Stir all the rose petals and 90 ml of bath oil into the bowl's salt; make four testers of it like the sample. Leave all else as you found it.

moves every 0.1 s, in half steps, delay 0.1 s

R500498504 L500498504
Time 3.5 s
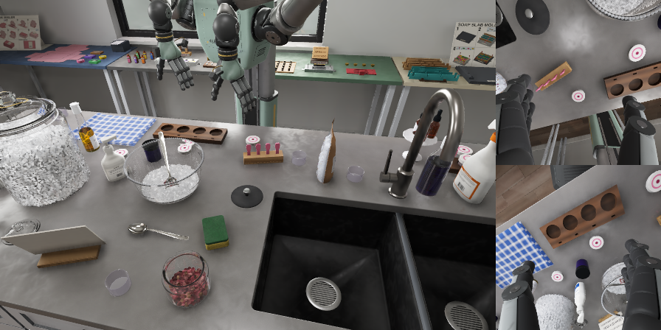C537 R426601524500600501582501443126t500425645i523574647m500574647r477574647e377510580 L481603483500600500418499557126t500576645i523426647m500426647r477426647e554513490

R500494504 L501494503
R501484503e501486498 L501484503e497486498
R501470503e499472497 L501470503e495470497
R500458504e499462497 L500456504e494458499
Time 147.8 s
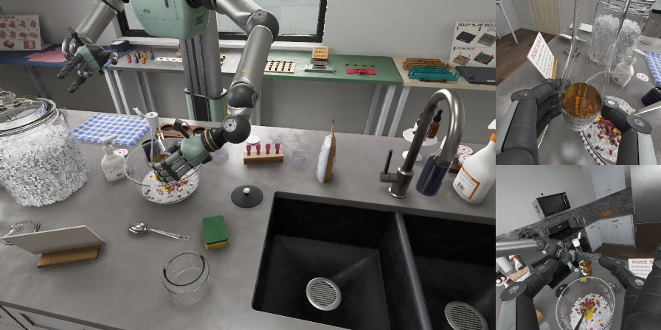C537 R392566465559500419422526443059t500461645i523603629m500537647r477602629e308589584 L439614411410543496494499600043t500533645i523479646m500473646r477470646e509549492

hold
hold
hold
hold
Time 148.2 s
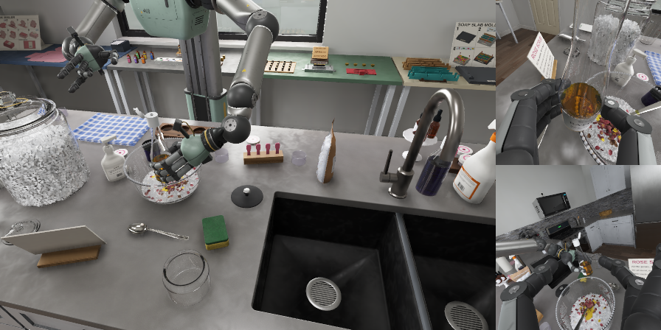C537 R392566465559500419422526443059t500461645i523603629m500537647r477602629e308589584 L439614411410543496494499600043t500533645i523479646m500473646r477470646e509549492

hold
hold
hold
hold
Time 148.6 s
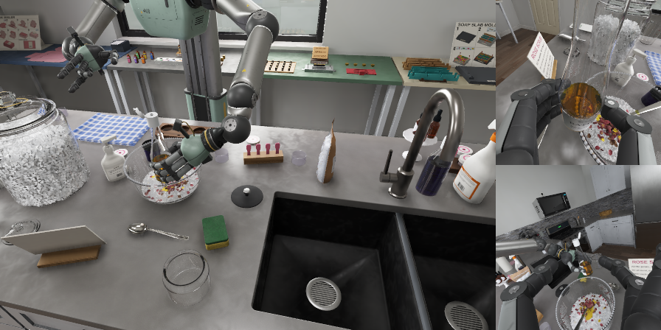C537 R392566465559500419422526443059t500461645i523603629m500537647r477602629e308589584 L439614411410543496494499600043t500533645i523479646m500473646r477470646e509549492

hold
hold
hold
hold
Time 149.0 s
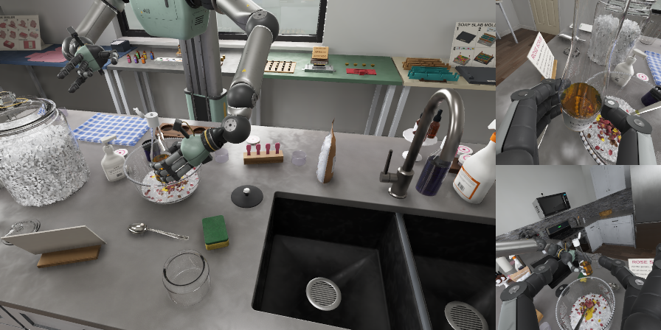C537 R392566465559500419422526443059t500461645i523603629m500537647r477602629e308589584 L439614411410543496494499600043t500533645i523479646m500473646r477470646e509549492

hold
hold
hold
hold
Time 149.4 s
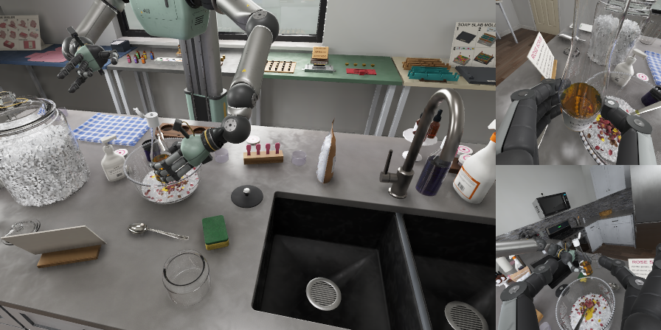C537 R392566465559500419422526443059t500461645i523603629m500537647r477602629e308589584 L439614411410543496494499600043t500533645i523479646m500473646r477470646e509549492

hold
hold
hold
hold
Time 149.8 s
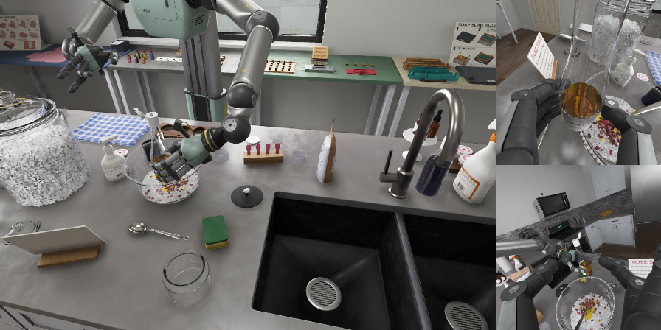C537 R392566465559500419422526443059t500461645i523603629m500537647r477602629e308589584 L439614411410543496494499600043t500533645i523479646m500473646r477470646e509549492

L500496500492500498500
L502496497483500493500
L506496490472500488500e512482503
L509498484459500483500
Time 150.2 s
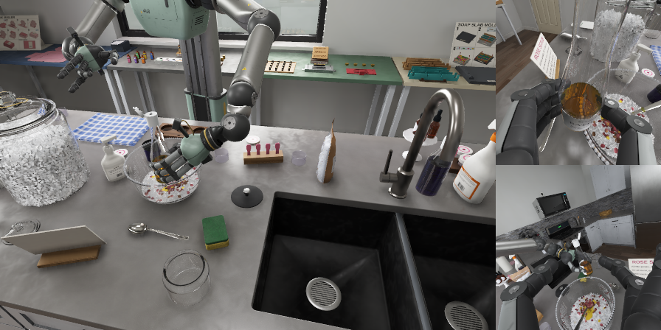C537 R392566465559500419422526443059t500461645i523603629m500537647r477602629e308589584 L439614409412547490495511599043t500533645i523479646m500473646r477470646e511547493

L511498481451500481500
L511496481449502480500
L508496482450502478500
L507496483449500477500
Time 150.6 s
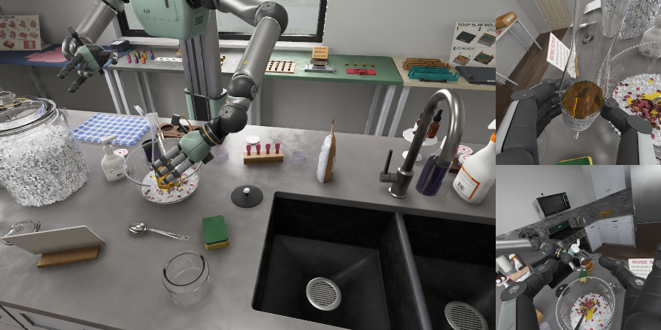C537 R392566465559500419422526443059t500461645i523603629m500537647r477602629e308589584 L442615404420553472500547588043t500533645i523479646m500473646r477470646e517543496

L505494487449500480500
L506494490449500480500
L507494492449500480500
L503494495449500480500
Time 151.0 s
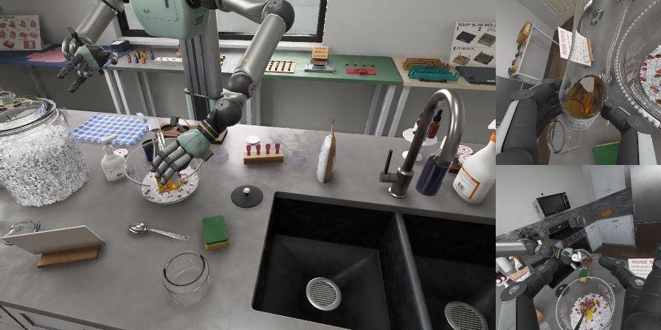C537 R392566465559500419422526443059t500461645i523603629m500537647r477602629e308589584 L444614400429551451510576564043t500533645i523479646m500473646r477470646e522543500

L501492498449500480500
L499492502449500480500e506502506
L499488506449500480500
L497484510449500480500t500469489i500511497m500516497
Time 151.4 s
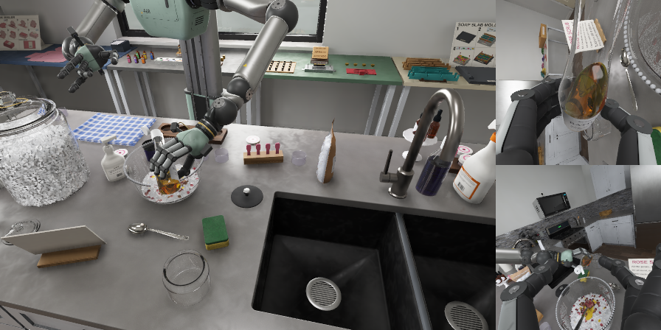C537 R392566465559500419422526443059t500461645i523603629m500537647r477602629e308589584 L444612399437539433524592531043t500533645i523479646m500473646r477470646e524543502

L495480516449500480500
L491472520449502480500
L488466525449502480500
L487464530448500479500
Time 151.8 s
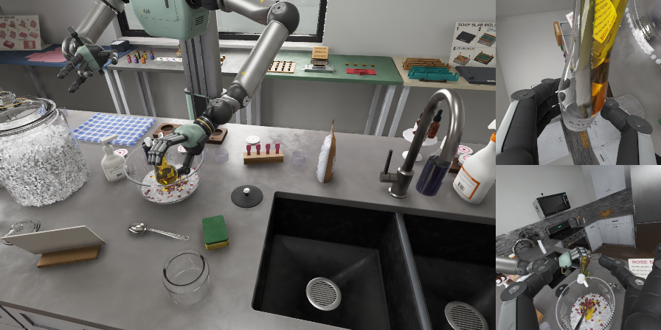C537 R392566465559500419422526443059t500461645i523603629m500537647r477602629e308589584 L443607403441521422539592495043t500533645i523478646m500472646r477470646e525546503

L486460536449500480500
L484458539449500480500
L481458544449500480500
L479460548449502480500e481518489
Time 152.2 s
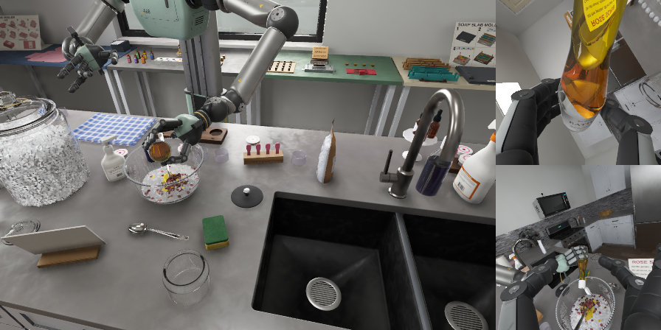C537 R392566465559500419422526443059t500461645i523603629m500537647r477602629e308589584 L439598411443499418553576463043t500533645i523478646m500472646r477470646e525549503

L479460548451502481500e479518488
L480462546455500483500e481518489
L485472538466500487500
L490480522479500492500
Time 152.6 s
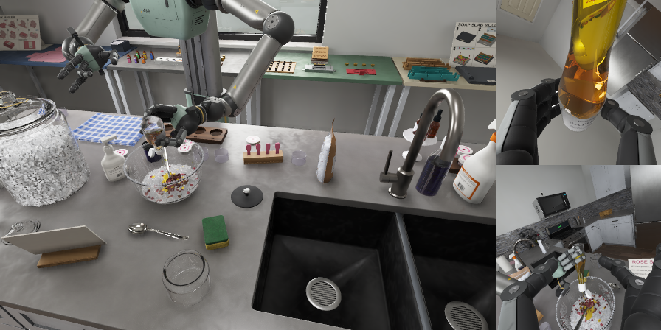C537 R392566465559500419422526443059t500461645i523603629m500537647r477602629e308589584 L435591420442481421562552441043t500533645i523478646m500472646r477470646e521552502

L493490508489500496500
L494496494
L495496488
L498496487
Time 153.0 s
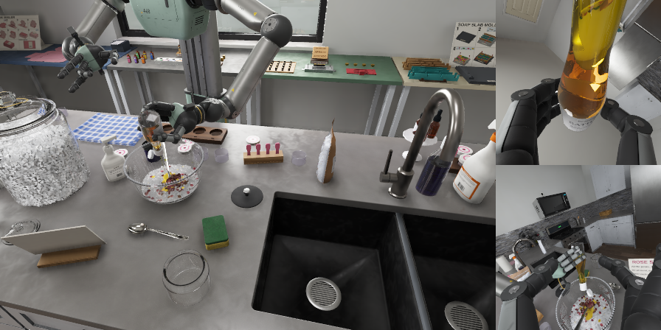C537 R392566465559500419422526443059t500461645i523603629m500537647r477602629e308589584 L434590419441478422563548439043t500533645i523478646m500472646r477470646e520554501

L505496487
L509496489
L514496492
L517498494
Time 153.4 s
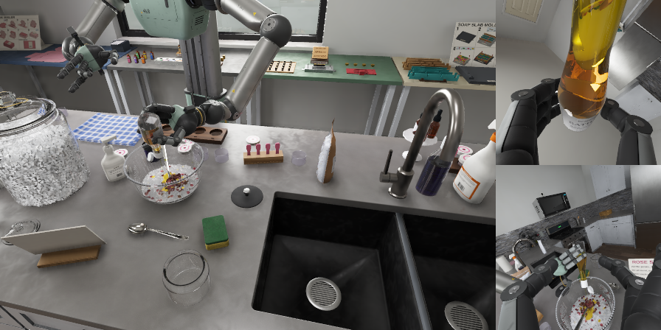C537 R392566465559500419422526443059t500461645i523603629m500537647r477602629e308589584 L436590416441478422563548439043t500533645i523478646m500472646r477470646e520553501

L519498495
L521496500
L523496504
L523496509
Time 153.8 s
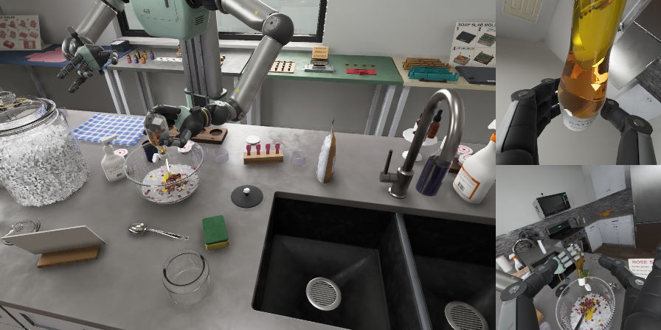C537 R392566465559500419422526443059t500461645i523603629m500537647r477602629e308589584 L441590415441478422563548439043t500533645i523478646m500472646r477470646e522552502

L519496516
L513496521
L508496526
L505496526
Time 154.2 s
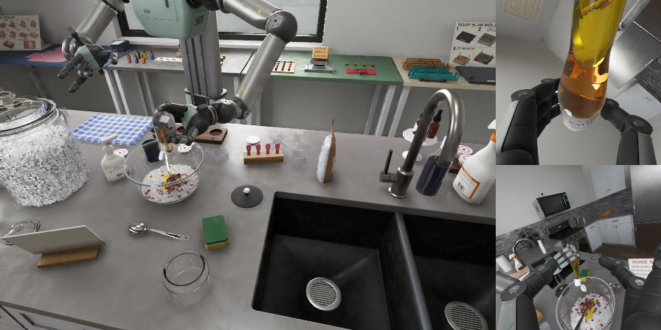C537 R392566465559500419422526443059t500461645i523603629m500537647r477602629e308589584 L444589418441478422563548439043t500533645i523478646m500472646r477470646e525551505

L501498526
L498498527
L494496526
L492496525
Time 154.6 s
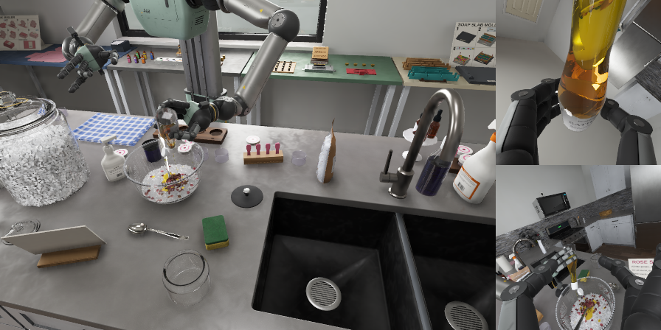C537 R392566465559500419422526443059t500461645i523603629m500537647r477602629e308589584 L444590424441478422563548439043t500533645i523478646m500472646r477470646e527551506

L490496524
L489496523
L484498523
L481498521
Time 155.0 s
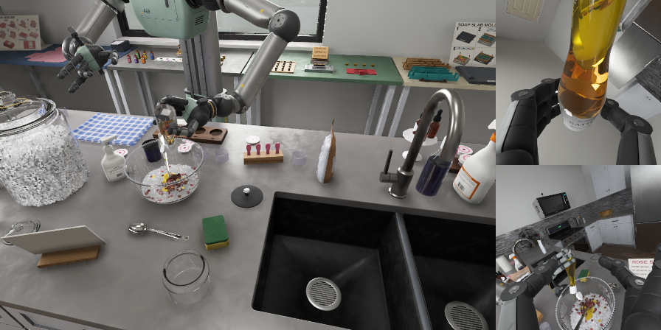C537 R392566465559500419422526443059t500461645i523603629m500537647r477602629e308589584 L442590428442478422563548439043t500533645i523478646m500472646r477470646e527552506

L478496517
L479496513e488502488
L477496512e486502487
L478496510
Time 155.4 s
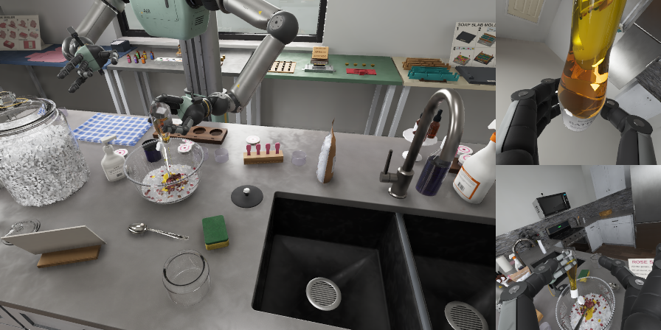C537 R392566465559500419422526443059t500461645i523603629m500537647r477602629e308589584 L438590430442478422563548439043t500533645i523478646m500472646r477470646e525552505

L486498508
hold
hold
Lt500470490i500512496m500517496
